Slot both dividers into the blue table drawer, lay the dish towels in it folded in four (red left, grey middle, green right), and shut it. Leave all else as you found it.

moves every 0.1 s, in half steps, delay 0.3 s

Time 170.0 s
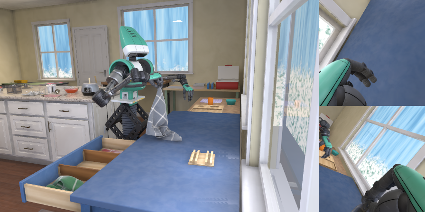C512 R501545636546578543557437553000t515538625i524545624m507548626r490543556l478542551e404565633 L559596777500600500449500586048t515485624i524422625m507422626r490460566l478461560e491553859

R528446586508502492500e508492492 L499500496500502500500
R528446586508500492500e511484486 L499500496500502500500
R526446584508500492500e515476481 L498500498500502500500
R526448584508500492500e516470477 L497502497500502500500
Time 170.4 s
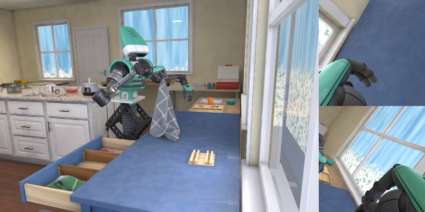C512 R507534655550573546554432549000t515538625i524545624m507548626r490543556l478542551e405563632 L559596776500600500450500586048t515485624i524422625m507422626r490460566l478461560e492554859

R526448584508500492500e516458473 L497500495500502500500
R526448584508502492500e517442471 L497500495500504500500
R528446584509502490500e515424469 L499500496
R526446584507500489500 L499500496
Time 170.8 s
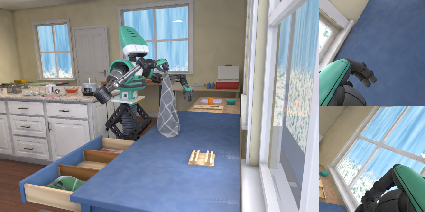C512 R512523671553568550551427546000t515538625i524545624m507548626r490543556l478542551e408558628 L559597775500600500451500587048t515485624i524422625m507422626r490460566l478461560e492554858

R524450583506500491500m497480487 L499500496498502500500
R524452577508500492500 L499500496
R524456567508502492500e505344505 L498500498500502500500
R527460560506504493500e526388510 L498498498
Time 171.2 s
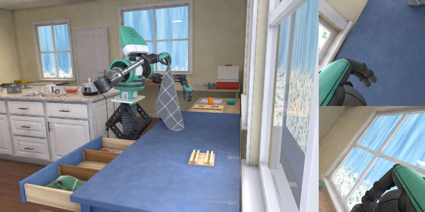C512 R517512689557563553546422542000t515538625i524545624m507548625r490543556l478542551e411541622 L559597774500600500452500588048t515485624i524422625m507422626r490460566l478461560e492555858

R527458570506502493500e552422508 L499500496
R527450578506502493500 L499500494500502500500
R526454584508500492500 L499500496
R528464582508500492500e563422529 L497500495500502500500
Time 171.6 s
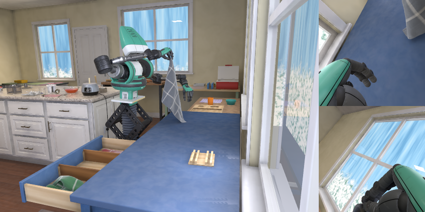C512 R522502704561558555543418538000t515538625i524545624m506548625r490543556l478542551e414511621 L558597774500600500454500589048t515485624i524422625m507422626r490460566l478461560e493555857

R523496552500500500500e540434532 L497500497500502500500
R513534515489500512500e510462521
R509560479486500517500e497492505
R505564462486500517500 L499498496
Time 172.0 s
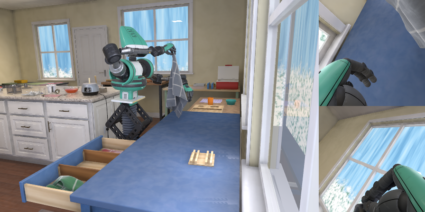C512 R528494722563553557539415535000t515538625i524545624m506548625r490543556l478542551e427494626 L558597772500600500455500589048t515485624i524422625m507422626r490460566l478461560e493556857

R504564448486502517500 L494500480500504500500
R504566435486504517500 L485506458500508500500
R505564425486504515500 L478506444500510500500
R503560416486504515500 L475506439500510500500
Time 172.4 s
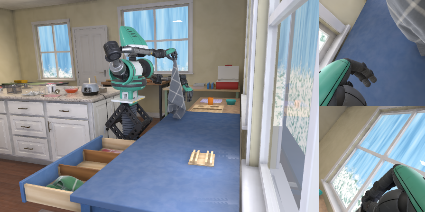C512 R530506717556565551549424543000t515539625i524545624m506548625r490543556l478542551e428490628 L558597772500600500455500590048t515485624i524422625m507422626r490460566l478461560e493556857

R503558415486506515500 L475508439500510500500
R503556415486506515500 L475508439500512500500
R503556416486506515500 L477508439500512500500
R505556415486506515500 L477508439500510500500
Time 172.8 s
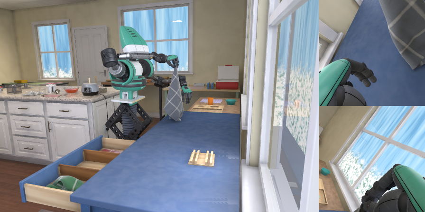C512 R530521700550576542559435548000t515539625i524545624m506548626r490543556l478542551e423501623 L553599760500600500462500593048t515485624i524422625m507422626r490460566l478461560e497563851

R507554415488506516500 L477508437498508500500
R507554415491508514500 L476510433498506500500
R507554413491510510500 L475510431500504500500
R510552412494510509500 L473510428
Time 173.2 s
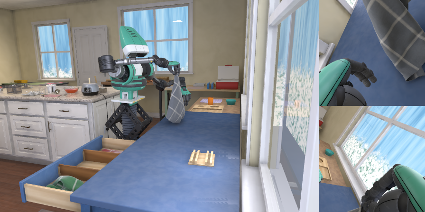C512 R531533682542585532567447551000t515539625i524545624m506548626r490543556l478542551e419510621 L548600747500600501470499595048t515485624i524422625m507422626r490460566l478461560e502570842

R510552412494510509500 L474512426500502500500
R510552412493510511500 L476512427
R512552412493510511500 L475512429498502500500
R512552412494510509500 L475510429498502500500
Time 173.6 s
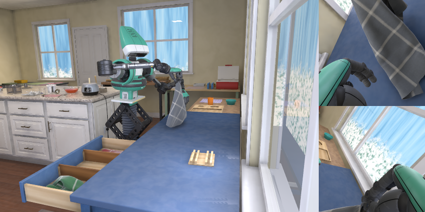C512 R533545663537589526575455548000t515539625i524545624m506548626r490543556l478542551e417516620 L543603732500600501472499596048t515485624i524422625m507422626r490460566l478461560e505576831

R510552412494510509500 L475512429500502500500
R510552410494512509500 L474512426500502500500
R512552410494512509500 L474512426498502500500
R512552412494510509500 L474510426498502500500
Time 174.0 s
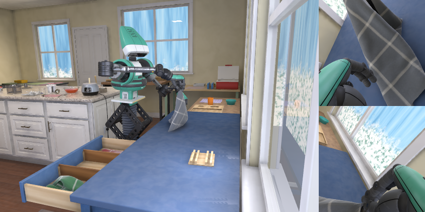C512 R535557643533593520581462545000t515539625i524546624m506548626r490543556l478542551e417518620 L538605716500600500474500597048t515485624i524422625m507422626r490460566l478461560e508581818

R510548418494510509500 L476510433
R509544424494510507500 L479510440500502500500
R507534442497508505500 L482508453
R505522462497504503500 L489504469
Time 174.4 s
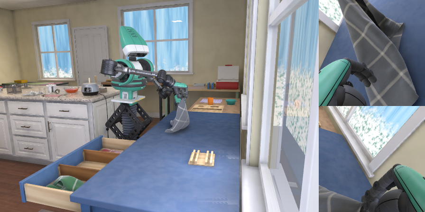C512 R537568624527595514587469539000t515539625i524546624m506548626r490543556l478542551e423515619 L532608700500600500475500597048t515485624i524422625m507422626r490460566l478461560e509584804

R502510482498502502500 L495500485
hold
hold
R500498500
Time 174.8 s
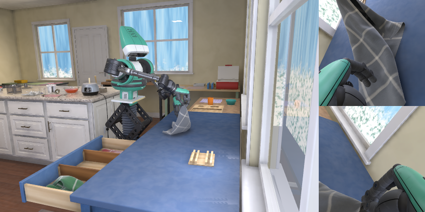C512 R539575613524596511589473536000t516539625i524546624m506548626r490543556l478542551e429515619 L530609691500600501476499597048t515485624i524422625m507422626r490460566l478461560e509584794

hold
R500500500
hold
hold
hold
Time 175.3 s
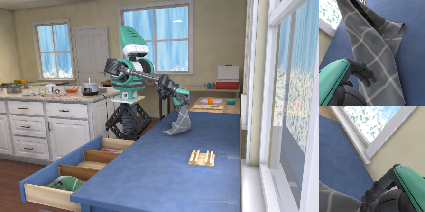C512 R539575613524596510590473536000t516539625i524546624m506548626r490543556l478542551e429515619 L529609691500600500476500597048t515485624i524422625m507422626r490460566l478461560e509584794

hold
L496502499500504500500
L485508501498516500500
L475516501496526499500
L469520501496532499500
L471518502498530500500
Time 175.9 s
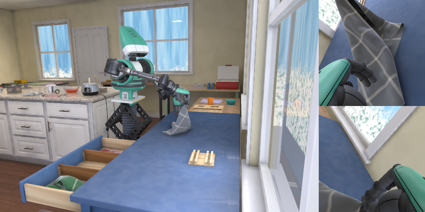C512 R539575613524596510590474536000t516539625i524546624m506548626r490543556l478542551e429515619 L528610691500600500481500598048t515485624i524422625m507422626r490460566l478461560e509584794

L483510502498518500500
hold
L498498500500502500500
L500498500
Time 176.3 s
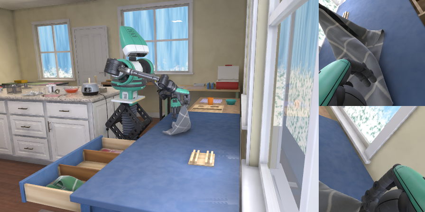C512 R539575613524596510590474536000t516539625i524546624m506548626r490543556l478542551e429515619 L523614691500600498500502600048t515485624i524422625m507422626r490460566l478461560e509585796

hold
L500502500
L500514498500502500500
L500528498500504502500
L500534498500506502500
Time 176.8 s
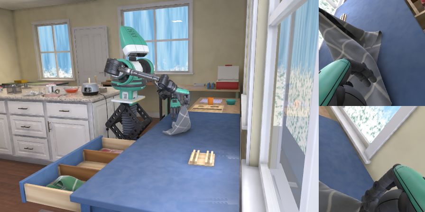C512 R539575613524596510590474536000t516539625i524546624m506548626r490543556l478542551e429515619 L523614691501600498501502600048t515485624i524422625m507422626r490460566l478461560e509584796

L500534498500506500500
L500534498502506500500
L500532498500506500500
L500522498
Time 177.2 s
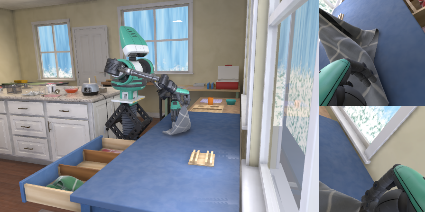C512 R539575613524596510590474536000t516539625i524546624m506548626r490543556l478542551e429515619 L523619690500600498504502600048t515485624i524422625m507422626r490460566l478461560e508585796

L500510500500500500500
L500504500
L500506502m500499500
hold
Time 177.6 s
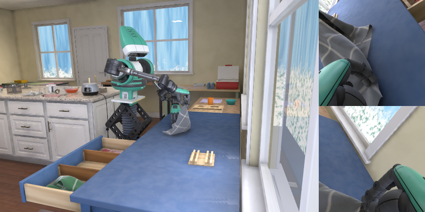C512 R539575613524596510590474536000t516539625i524546624m506548626r490543556l478542551e429515619 L523625690500600498508502600048t515485624i524422625m507422626r490460566l478461560e507586796

hold
hold
Lm500498500
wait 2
Lt500495500i500505500m500504501
hold
Li500505500
Lt500496500i500505500m500505500
